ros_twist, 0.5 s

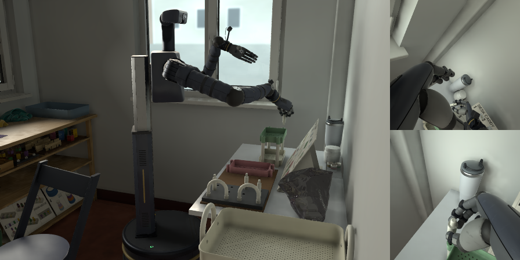R 709 -73 256, 15 51 -84, 96 -28 0, 12, tips 14 35 124, 22 63 124, 4 61 122, -10 40 66, -22 39 60. L 539 116 584, 38 -86 -33, -84 -47 25, 96, tips 15 12 123, 21 -106 124, 4 -106 125, -13 -107 122, -28 -104 102. Base. Camera -30 -2039 690, 11 96 -25, 99 -11 0

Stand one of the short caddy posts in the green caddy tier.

right_twist: {linear: {x: -0.004, y: 0.003, z: -0.066}, angular: {x: -0.08, y: 0.02, z: 0.00}}
right_gripper: {position: 0.000}
right_thumb: {thumb_x: 0.000, thumb_y: 0.000, thumb_z: 0.000}
right_index: {index_x: 0.000, index_y: 0.000, index_z: 0.000}
right_middle: {middle_x: 0.000, middle_y: 0.000, middle_z: 0.000}
right_ring: {ring_x: 0.000, ring_y: 0.000, ring_z: 0.000}
right_little: {little_x: 0.000, little_y: 0.000, little_z: 0.000}
left_twist: {linear: {x: 0.000, y: 0.000, z: 0.000}, angular: {x: 0.00, y: 0.00, z: 0.00}}
left_gripper: {position: 0.096}
left_thumb: {thumb_x: 0.000, thumb_y: 0.000, thumb_z: 0.000}
left_index: {index_x: 0.000, index_y: 0.000, index_z: 0.000}
left_middle: {middle_x: 0.000, middle_y: 0.000, middle_z: 0.000}
left_ring: {ring_x: 0.000, ring_y: 0.000, ring_z: 0.000}
left_little: {little_x: 0.000, little_y: 0.000, little_z: 0.000}
cmd_vel: {linear: {x: 0.000, y: 0.000}, angular: {z: 0.000}}
